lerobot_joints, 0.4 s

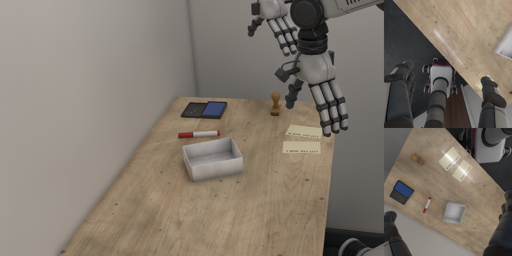R joints 154 -13 -46 127 -142 49 23, 335 -413 1168, 0 0 -100, 0 100 0, 126, tips 0 -101 126, 23 101 130, 0 101 130, -23 101 130. L joints 124 -1 58 83 131 68 -25, 491 -54 1139, 0 0 -100, 0 -100 0, 126, tips 0 76 145, 23 -74 147, 0 -74 147, -23 -74 147. Torso joints 313. Camera 1153 725 1651, -38 -80 -46, -88 47 -10
{"right_j1.pos": 153.6, "right_j2.pos": -12.9, "right_j3.pos": -46.1, "right_j4.pos": 127.1, "right_j5.pos": -142.4, "right_j6.pos": 48.8, "right_j7.pos": 22.9, "right_grip.pos": 100, "right_thumb_x.pos": 0.0, "right_thumb_y.pos": -100.9, "right_thumb_z.pos": 126.0, "right_index_x.pos": 23.0, "right_index_y.pos": 100.9, "right_index_z.pos": 129.6, "right_middle_x.pos": 0.0, "right_middle_y.pos": 100.9, "right_middle_z.pos": 129.6, "right_ring_x.pos": -23.0, "right_ring_y.pos": 100.9, "right_ring_z.pos": 129.6, "left_j1.pos": 123.9, "left_j2.pos": -1.0, "left_j3.pos": 57.7, "left_j4.pos": 82.8, "left_j5.pos": 131.0, "left_j6.pos": 67.7, "left_j7.pos": -24.5, "left_grip.pos": 100, "left_thumb_x.pos": 0.0, "left_thumb_y.pos": 75.8, "left_thumb_z.pos": 144.9, "left_index_x.pos": 23.0, "left_index_y.pos": -74.1, "left_index_z.pos": 146.5, "left_middle_x.pos": 0.0, "left_middle_y.pos": -74.1, "left_middle_z.pos": 146.5, "left_ring_x.pos": -23.0, "left_ring_y.pos": -74.1, "left_ring_z.pos": 146.5, "t1.pos": 312.8}

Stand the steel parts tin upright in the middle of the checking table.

{"right_j1.pos": 142.4, "right_j2.pos": -12.0, "right_j3.pos": -41.6, "right_j4.pos": 115.7, "right_j5.pos": -136.2, "right_j6.pos": 49.7, "right_j7.pos": 32.1, "right_grip.pos": 100, "right_thumb_x.pos": 0.0, "right_thumb_y.pos": -85.0, "right_thumb_z.pos": 138.2, "right_index_x.pos": 23.0, "right_index_y.pos": 87.8, "right_index_z.pos": 137.5, "right_middle_x.pos": 0.0, "right_middle_y.pos": 87.8, "right_middle_z.pos": 137.5, "right_ring_x.pos": -23.0, "right_ring_y.pos": 87.8, "right_ring_z.pos": 137.5, "left_j1.pos": 123.9, "left_j2.pos": -1.0, "left_j3.pos": 57.7, "left_j4.pos": 82.9, "left_j5.pos": 131.0, "left_j6.pos": 67.7, "left_j7.pos": -24.5, "left_grip.pos": 100, "left_thumb_x.pos": 0.0, "left_thumb_y.pos": 75.8, "left_thumb_z.pos": 144.9, "left_index_x.pos": 23.0, "left_index_y.pos": -74.1, "left_index_z.pos": 146.5, "left_middle_x.pos": 0.0, "left_middle_y.pos": -74.1, "left_middle_z.pos": 146.5, "left_ring_x.pos": -23.0, "left_ring_y.pos": -74.1, "left_ring_z.pos": 146.5, "t1.pos": 312.5}
